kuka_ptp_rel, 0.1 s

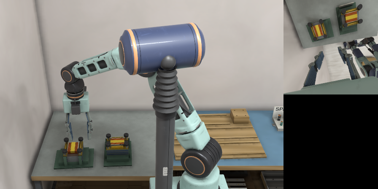R joints -55 28 1 90 0 62 54, 327 428 209, -1 0 -100, 3 -100 0, 60. Torso joints 347. Base. Camera -963 244 1170, 85 -4 -52, -6 -100 -1

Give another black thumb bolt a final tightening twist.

END
